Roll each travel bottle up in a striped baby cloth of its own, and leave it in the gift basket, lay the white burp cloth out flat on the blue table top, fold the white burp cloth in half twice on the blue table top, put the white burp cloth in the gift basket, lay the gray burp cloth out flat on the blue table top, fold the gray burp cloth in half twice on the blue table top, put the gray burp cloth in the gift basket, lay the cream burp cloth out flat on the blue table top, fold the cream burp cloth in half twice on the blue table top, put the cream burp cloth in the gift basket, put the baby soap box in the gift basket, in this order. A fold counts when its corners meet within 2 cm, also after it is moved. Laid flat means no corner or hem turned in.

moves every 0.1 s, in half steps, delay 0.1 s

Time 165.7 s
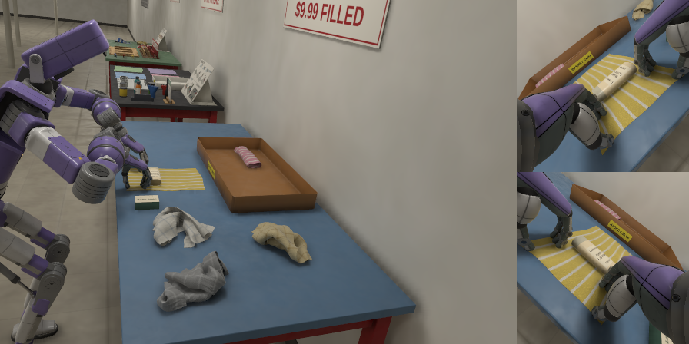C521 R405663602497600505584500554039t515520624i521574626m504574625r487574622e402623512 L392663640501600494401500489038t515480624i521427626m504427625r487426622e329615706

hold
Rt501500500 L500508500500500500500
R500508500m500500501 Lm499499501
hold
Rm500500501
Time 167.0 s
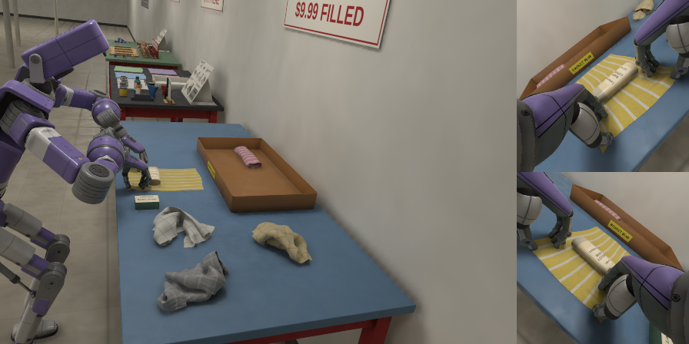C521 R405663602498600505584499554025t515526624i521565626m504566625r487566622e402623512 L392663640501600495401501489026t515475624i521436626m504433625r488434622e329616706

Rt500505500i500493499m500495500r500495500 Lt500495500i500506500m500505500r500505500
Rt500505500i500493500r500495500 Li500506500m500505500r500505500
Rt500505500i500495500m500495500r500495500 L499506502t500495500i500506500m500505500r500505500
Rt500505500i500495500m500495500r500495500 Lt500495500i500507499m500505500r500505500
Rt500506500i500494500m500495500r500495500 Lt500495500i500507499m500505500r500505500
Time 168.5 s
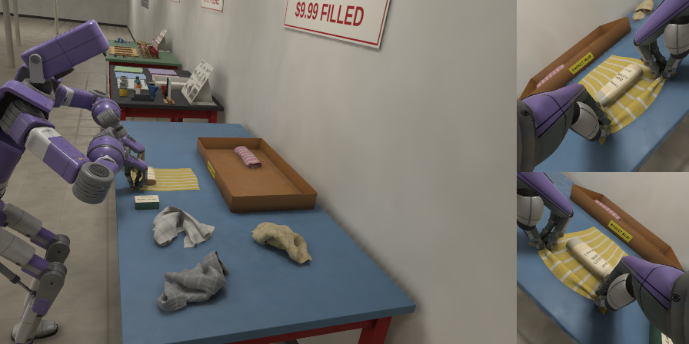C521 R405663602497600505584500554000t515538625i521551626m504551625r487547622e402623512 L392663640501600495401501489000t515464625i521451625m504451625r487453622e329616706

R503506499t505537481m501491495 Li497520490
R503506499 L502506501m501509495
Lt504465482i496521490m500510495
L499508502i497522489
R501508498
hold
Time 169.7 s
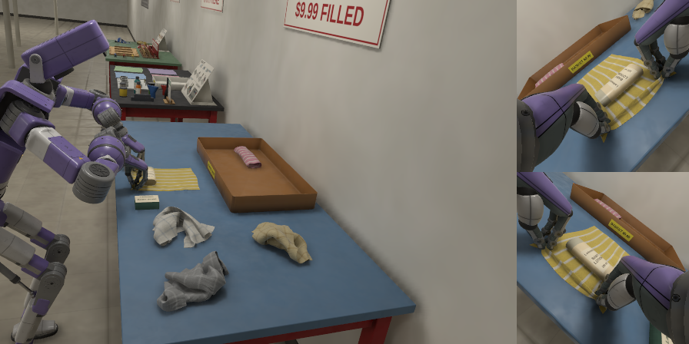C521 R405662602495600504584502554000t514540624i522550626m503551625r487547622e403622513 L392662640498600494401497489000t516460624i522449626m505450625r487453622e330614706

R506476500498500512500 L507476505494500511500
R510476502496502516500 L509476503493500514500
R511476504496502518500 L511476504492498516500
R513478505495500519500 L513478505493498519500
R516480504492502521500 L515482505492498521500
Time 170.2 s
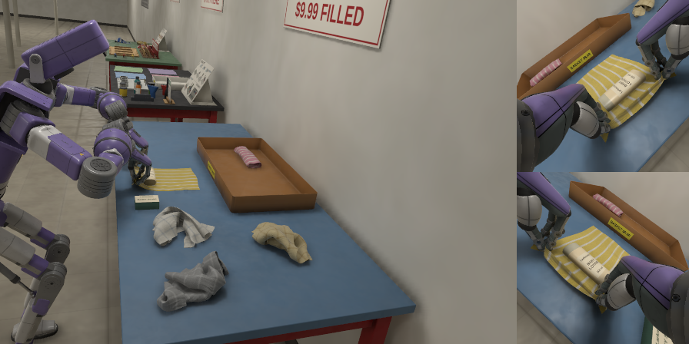C521 R407656603482598501584514553000t514540624i522550626m503551625r487547622e405618515 L394656640487598488402486489000t516460624i522449626m505450625r487453622e333610706

R518484504492504521500 L517484506492498521500
R518488504492504521500 L518488504492496521500
R518490504492504521500 L518490504492496521500
R519492505492504521500m501490495 L517492506492496521500
R519496505492504521500 L519496507492496521500
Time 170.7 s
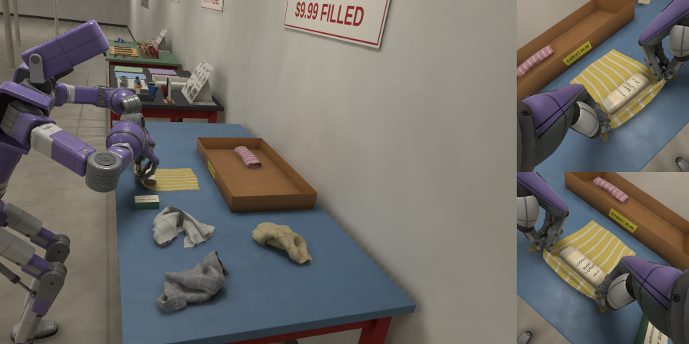C521 R410652603463593496581534548000t514540624i522551626m503551625r487547622e408615520 L397652641469593480407466488000t516460624i522449626m506450625r487453622e339608704

R519500505493506519500 L521498508493494519500
R519502505495506519500t506535482 L521500506493494519500e523490489
R519502505494508521500 L519502507492494521500e524492487
R519504505492508521500 L519504507492492521500
R519504505493508519500m503489495 L517506506493490519500
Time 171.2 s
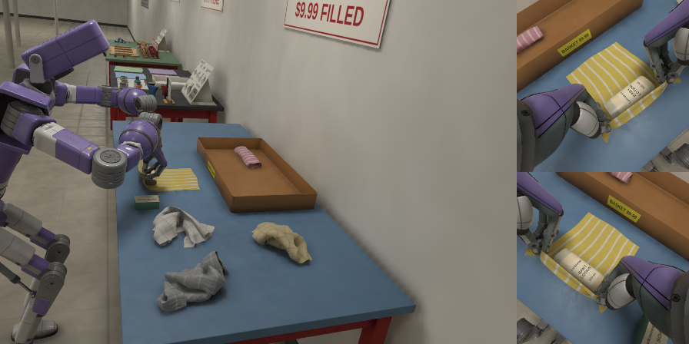C521 R415652605446584493575552542000t514541624i522551626m502551625r487547622e410615525 L402651643454584472415449486000t516460624i522449626m506450625r487453622e345607700

R519504505495508519500 L519506507493490519500
R519504505495510519500 L519506507493492519500
R521508506493510519500 L521506508493492519500
R523508506491508518500e507492528 L523508508495492519500
R525508507491506518500 L525508507495492519500
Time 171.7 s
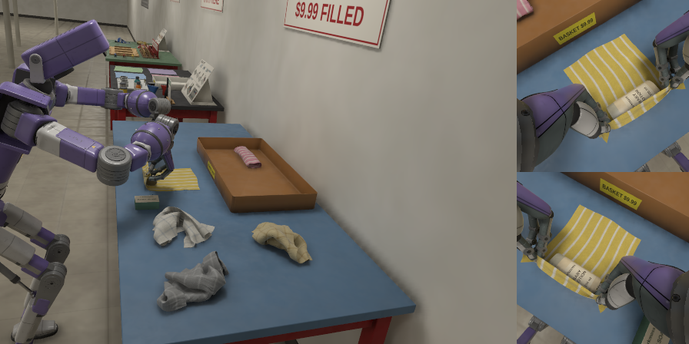C521 R419653606432573493567566532000t514542624i522551626m504552626r487547622e411615532 L407653644443573463427434483000t516460624i522449626m506450625r487453622e352608695

R526508510495506515500 L527508508496494518500
R526512510495504513500 L526510510497496514500
R526512510493502512500 L526512510496498511500
R524514509494500511500 L524514509496500511500
R523514508497500509500 L523514508498500510500
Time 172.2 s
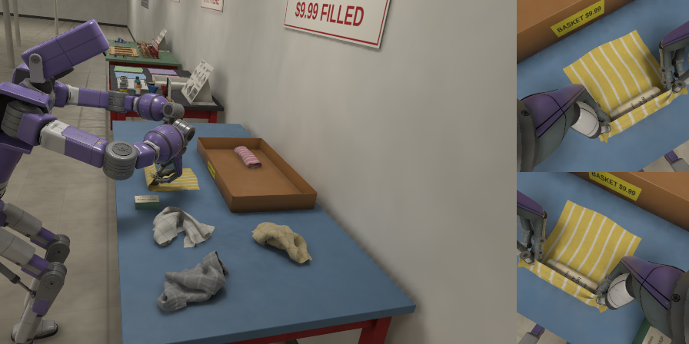C521 R426655609422562492558577526000t514542624i522551626m504552626r487547622e412614542 L413655646434562457438423484000t516460624i522449626m506450625r487453622e359609688

R519512505497500508500 L519512505499500508500
R517510506 L518510504500500506500
R513508505497498503500 L513508505499502504500
R509506503 L509506503499502502500
hold
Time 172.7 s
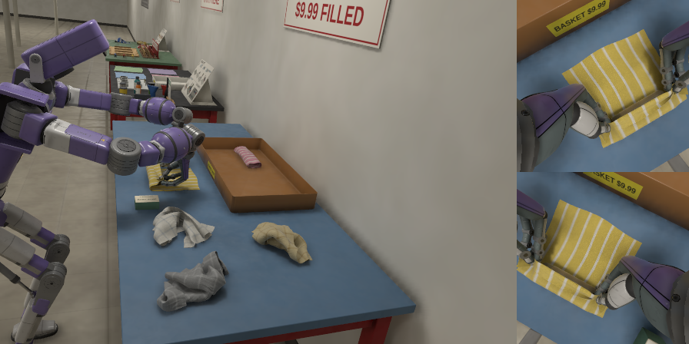C521 R430657610419557490554581524000t514542624i522551626m504552626r487547622e412614548 L417657648430557457443419485000t516460624i522449626m506450625r487453622e364609682

hold
hold
Rt505533483i496479490m501489494 Lt503468483i497521490m499510495r500499500
Rt503521490i497487494m500494496r500503500 Lt501478490i498513494m499505497r500496500
Rt501505498i498499499m500501499r500507500 Lt500494498i499501498m500498499r500492500
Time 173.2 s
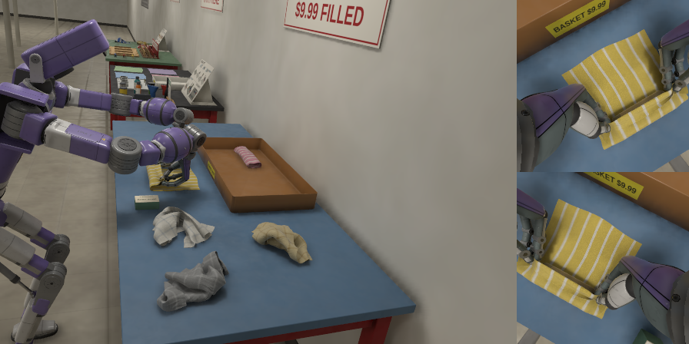C521 R431658610419557489554581524000t514542624i522552626m504552626r487548622e412614548 L418658648430557457443419485000t516460624i522449626m503451625r487452622e364609682

Rt501496500i499504499m500504499r500508500 Lt499502500i499495500m501494500r500492500
Rt502495501i500504499m501503500r500506500 Lt499504500i499496499m500494500
Rt502495501m500502500 Li499498499m500495501
Rt501495500i500505500m500504500r500505500 Lt500505501i500496500m500496501r500496500
R502498501i500503500 L502500501m500497500
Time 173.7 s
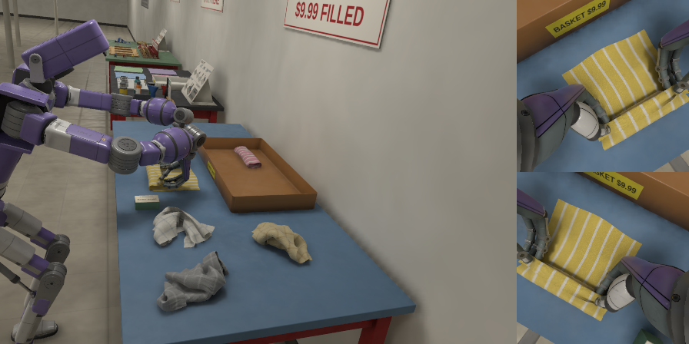C521 R431658610419557489554581524006t515537624i521557625m504557625r487557622e412614548 L418658648430557457443419485005t515463624i521443625m504442626r487443622e364609682

R504496501t500496500i500503500m500504500r500504500 L504496501t500505500i500495500m500496500r500495500
R506494502t500495500i500504500m500505500r500505500 L506492502t500505500i500495500m500495500r500495500
R509490503503500497500i500505500 L509488505501500496500t500503500i500497500m500497500r500497500
R515482505505500491500t500496500m500503500r500504500 L514482507502500490500t500503500i500497500m500497500r500496500
R519476507508500484500t500497500i500504500m500503500r500503500 L517476511504500482500t500504500i500497500m500497500r500496500
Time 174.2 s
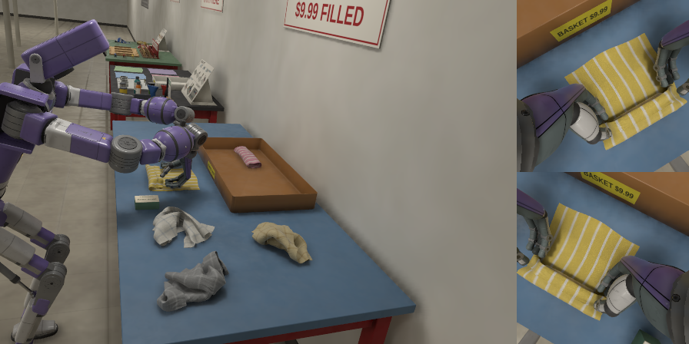C521 R433655611421561491557578526019t515530624i521564625m504564625r487564622e413612549 L420655649433561458439422485018t515470624i521436625m504436625r487436622e365607682

R521476508509500480500 L519476511506500479500
R523482506510500478500t500497500i500503500m500503500r500503500 L519482511506500477500t500503500i500497500m500497500r500497500
R523488506509498476500 L522490510507502475500
R521494508509496476500t500497500i500502500m500502500r500502500 L521494508507504475500t500502500i500498500m500498500r500498500
R519496507509496476500 L519496507507504475500
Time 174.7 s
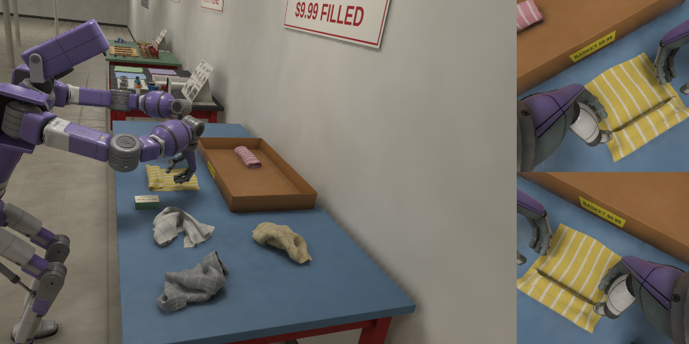C521 R439652613434575495570563533026t515526624i521567625m504567625r487568622e413610544 L426652652446575463425437482025t515473624i521433625m504433625r487432622e361605687

R517498506509496476500t500498500i500502500m500502500r500502500 L517498506509504476500t500502500i500498500m500498500r500498500e484490520
R515498505510496474500e501496475 L517498506510504474500r500499500e484492520
R515498505507498475500t500498500i500502500m500502500r500502500 L514496507510504474500t501502500i500498500m500498500r500498500
R515496505508498473500 L515498505511504474500
R513500505507496475500t500498500m500502500r500502500 L513498505511504476500t500502500i500498500m500498500r500498500
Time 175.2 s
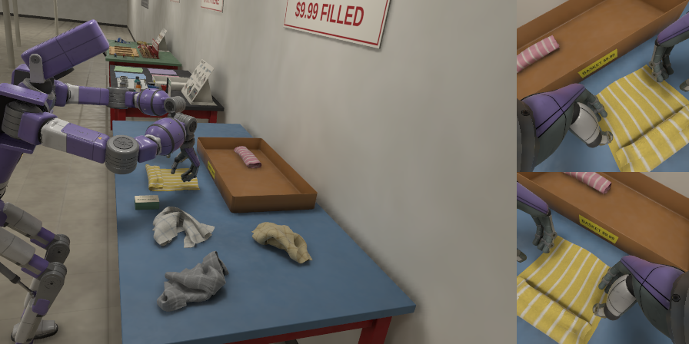C521 R444651615454589499582543539031t515524624i521570625m504570625r487570622e413610538 L431652654464589472412458480030t515476624i521430625m504430625r487429622e357604691

R511500504507496475500 L511498504511504476500
R511498504505496474500t500498500i500501500m500502500 L511498504511504476500t500502500i500498500m500498500r500499500
R509498505506496472500m500501500 L509500503511504476500i500499500m500499500
R509498503506498472500t500498500i500502500m500501500r500501500 L509500503513504477500t500502500i500499500m500499500r500499500
R508500503505498474500m500501500 L508500503513504477500i500499500m500499500
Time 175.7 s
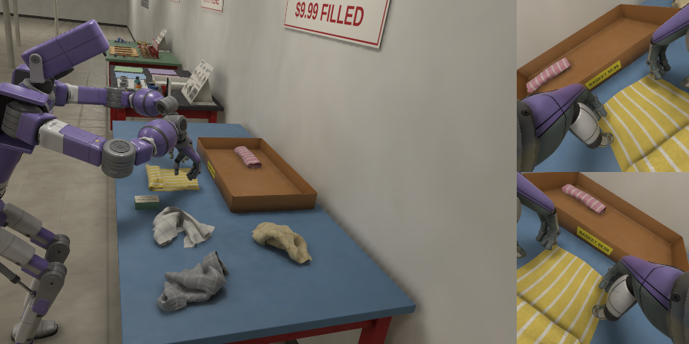C521 R448651616477597503588520543035t515522624i521571625m504572625r487572622e412611533 L435651655483597483404480480035t515478624i521428625m504428625r487428622e353605695

R507500505504496476500i500502500r500502500 L508500503513504477500t500502500r500498500
R505500504504496478500m500501500 L506500502512504479500i500499500m500499500
R503500503502498482500t500499500 L504500501508502484500
R502500501503498486500 L504500501506502489500
R502500501502500490500 L502500501505502491500
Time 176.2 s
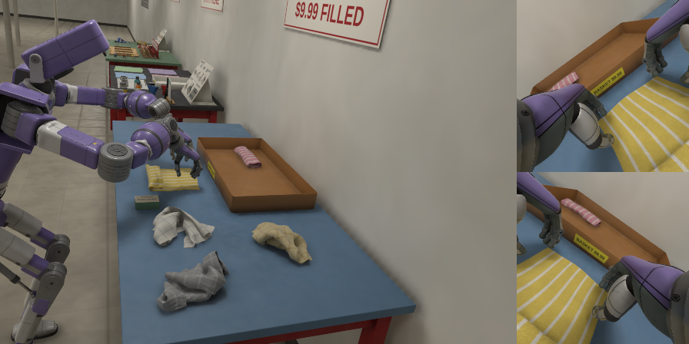C521 R450651617495600506589502546038t515520624i521573625m504573625r487574622e411613530 L437651656499600492402498482038t515480624i521427625m504427626r487426622e349607697

hold
hold
hold
R494498500500498500500
R487496502502498501500 L501500503498500499500
R478496503503498503500i500499500 L502500505
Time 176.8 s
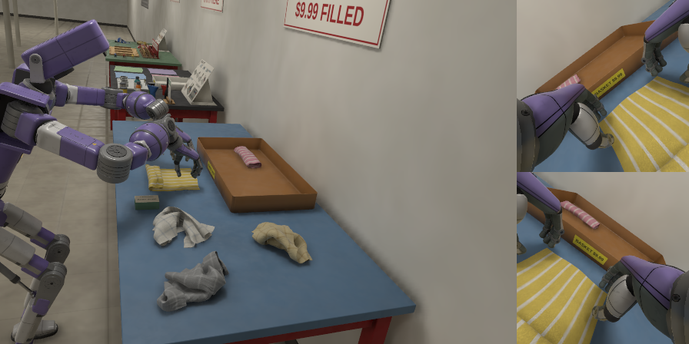C521 R449651617497600506589500546038t515520624i521573625m504573625r487574622e411613529 L437651656501600493402500482038t515480624i521427625m504427626r487426622e349607698

R471494504505498504500t500501500m500499500r501499500e499496491 L502500507496502501500
R462492505505496504500t501505500i500498500 L502500507496502501500
R459492506506496502500t500501500m500499500r500498500 L504500508496502499500
R454494509505498504500t501505500i500497500m500498500 L504500506496502499500
R455496511505498504500t501510498i500494499m500496499 L504500506494502498500
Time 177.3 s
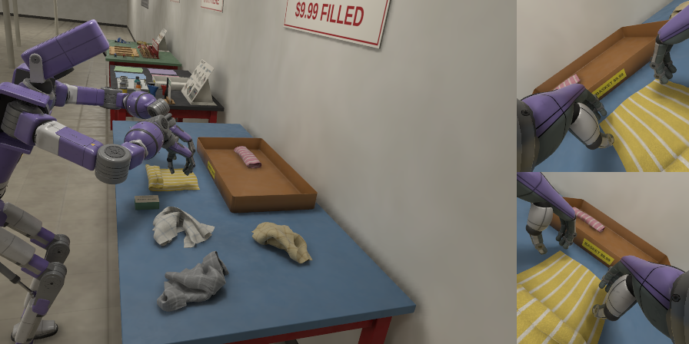C521 R439649619494599511587500549033t515523624i521571625m504572625r487572622e410614527 L438651658502599489401500484038t515480624i521427625m504427626r487426622e348608698

R455496511505496504500t500502500i500499500m500499500 L506500506496502499500
R455498511506496502500t500497500r500499500 L506500506496502501500
R455500513m500500501 L508500503e502492501
R456502516t500498501i500499501m500498501r500498500 L508502503
R460508517501500503500t500505500i500497500m500498500r500498500 L508506501
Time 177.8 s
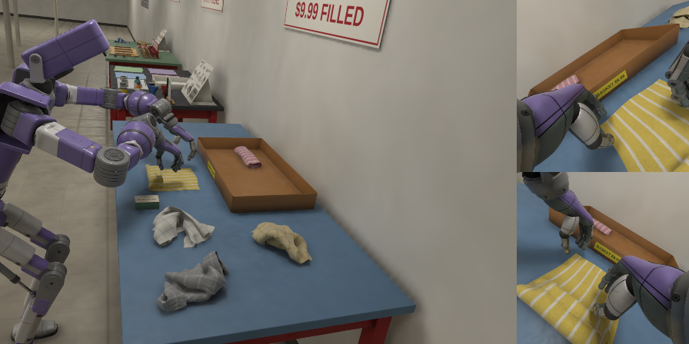C521 R427649622492599515586500551030t515524624i521570625m504570626r487571622e410616528 L439652659502599486401500485038t515480624i521427625m504427626r487426622e348607699

R462514516t500500501i500499500m500498500r500498500e502506513 L509512499
R469522514t500500501i500499500 L509518499
R478522513t500499500r500499500 L509520499
R484520509r500499500 L507518498
R490516505 L504512499
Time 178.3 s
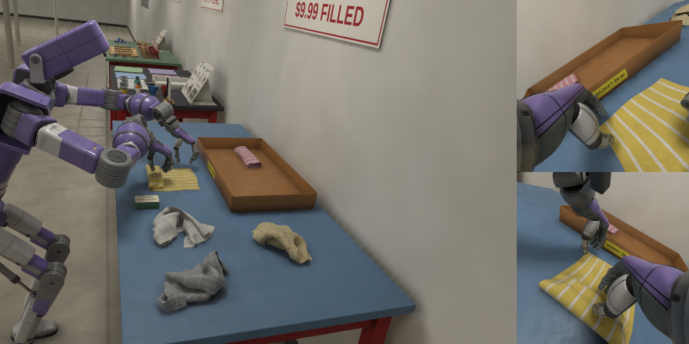C521 R420654626491598515586500550027t515526624i521567626m504568626r487568622e410619531 L441656659501599486401499485038t515480624i521427625m504427626r487426622e349609697

R495510502
L500502500
hold
hold
R504500501
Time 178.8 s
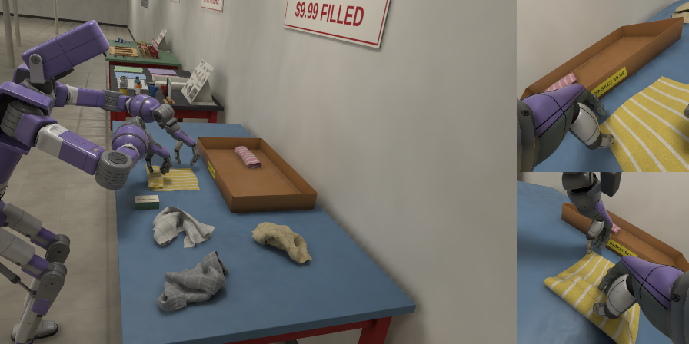C521 R419655626491598515586500550027t515526624i521567626m504568626r487568622e410620531 L442656659502599486401500485038t515480624i521427625m504427626r487426622e349609697

R508500503
R513500505
R519500507
R524500509
R526502510
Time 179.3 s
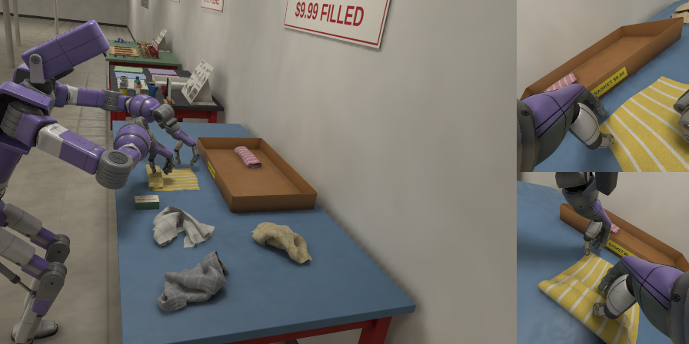C521 R423655628491598515586500551027t515526624i521567626m504568626r487568622e410619533 L442656659502599486401500485038t515480624i521427625m504427626r487426622e349609697

R526506510
R524512509
R523518506
R521522506
R521524506t499499501
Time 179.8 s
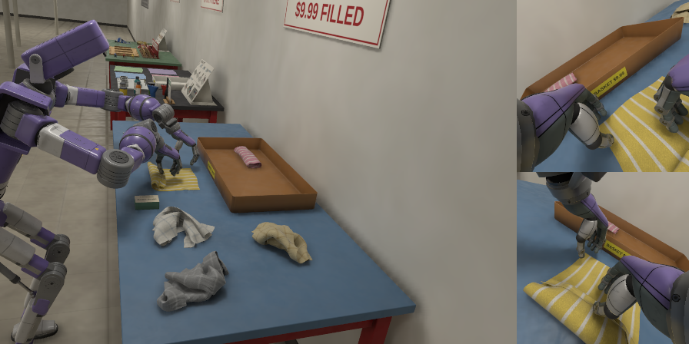C521 R429657630491598515586500551025t516528624i521567626m504568626r487568622e410620534 L442656659502599486401500485038t515480624i521427625m504427626r487426622e349609697

R521524506
R523520506t498497501
R525512507t498495501i500501500m500501500r500501500e503496510
R526500505499500497500t499497500 L501500498
R528494500t500498500i500502500r500502500
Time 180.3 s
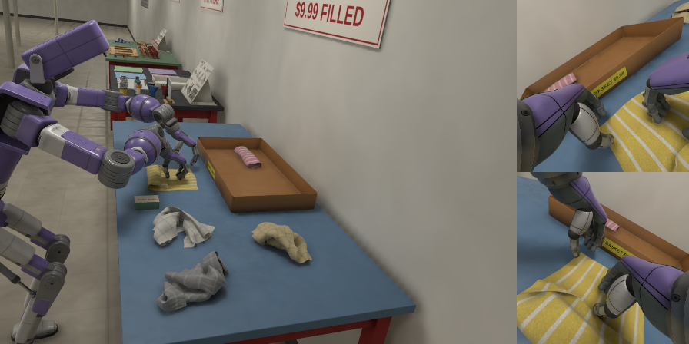C521 R436661632491599514586501551029t514525625i521568626m504569626r487569622e410620537 L442656659502599486401500485038t515480624i521427625m504427626r487426622e349609697

R526488493497502497500m500501500 L501502498503500499500
R524486487m500501500
R523486485496504499500i500501500r500501500 L499504497502498501500
R523488485494504498500t501499500i500501500m500502500r500501500 L500504500502498501500
R523488485495502496500t501498500i500501500r500501500 L501504498
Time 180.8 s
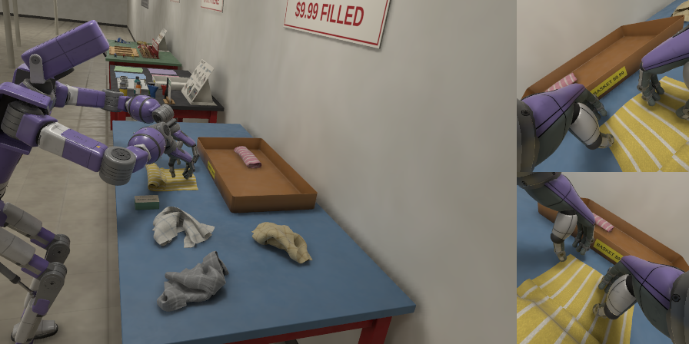C521 R442658628493599511587500549031t515524625i521570626m504570626r487571622e411617536 L442657659502599488401500484038t515480624i521427625m504427626r487426622e350610696

R523492485497502497500i500501500r500501500 L500502500502500501500
R523496483496502499500i500501500r500501500 L501504498504498501500
R523498483496502499500t500499500i500502500m500501500r500502500 L501504498
R525502484496502499500 L501504498502498501500
R525504484t500499500m500501500 L501504498502498501500
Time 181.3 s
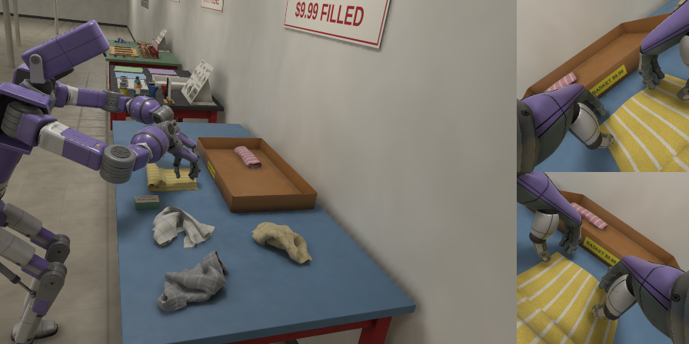C521 R449657624495600508588500547035t515522625i521572626m504572626r487573622e411616535 L442658658501600490401500483038t515480624i521427625m504427626r487426622e351610696

R523506483499502497500t500499500i500501500 L501506496
R521510484499502497500t500498500m500501500r500501500 L501506496504500499500
R518510485498500499500 L501506496
R515510488498500499500 L501504498502498501500
R512508491 L500504500
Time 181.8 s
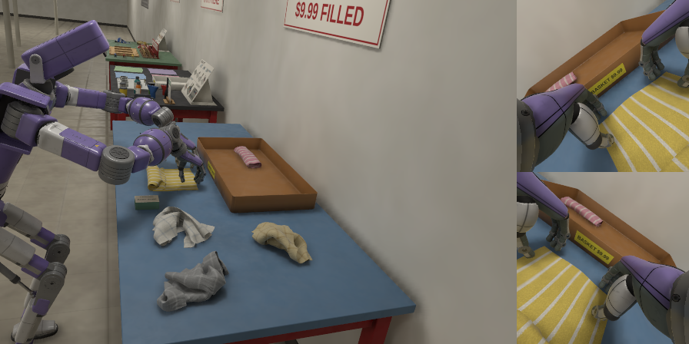C521 R454659620496600507589500546038t515520625i521573626m504573626r487574622e411616533 L442659658501600493402500482038t515480624i521427625m504427626r487426622e352610695

R507508492 L501502498502500501500
R504504495e501492496 L501502498
Re502492501
hold
hold
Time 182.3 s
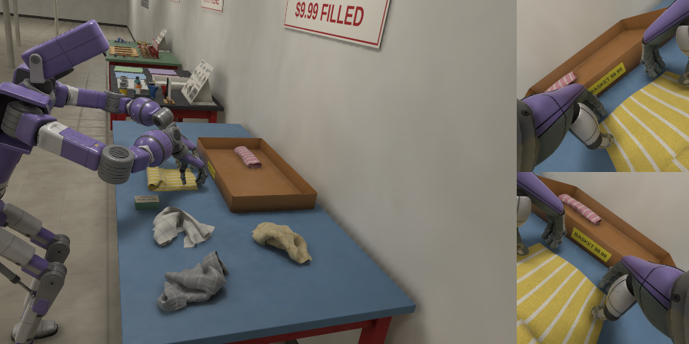C521 R455660619497600507589500546038t515520625i521573626m504573626r487574622e411615532 L442660657501600494402500482038t515480624i521427625m504427626r487426622e352610694

R498502499 L498504499
R496506499 L498506499
R496508499 L498506499
R496508499 L498506499
R496506499 L496508499
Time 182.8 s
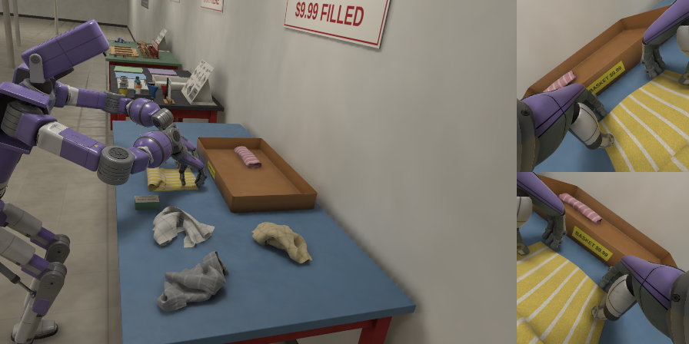C521 R454661619497600507589500546038t515520625i521573626m504573626r487574622e411616532 L442661657501600493402500482038t515480624i521427625m504427626r487426622e352611694

R496506499 L496508499
R498508499 L498506499
R498508499 L498506499
R498504499
Rm500501500
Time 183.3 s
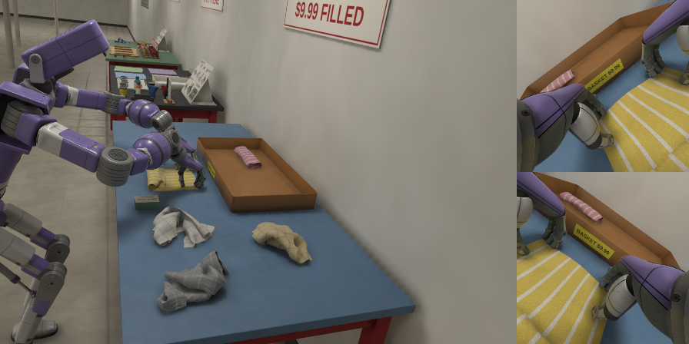C521 R454662619497600507589500546038t515520625i521573626m504573626r487574622e410617532 L441663657501600494402500482038t515480624i521427625m504427626r487426622e351612695

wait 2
R500502500 L501502498
R500504500 L501506498
R500506500 L500508500
L500510500m500499500
R500506500
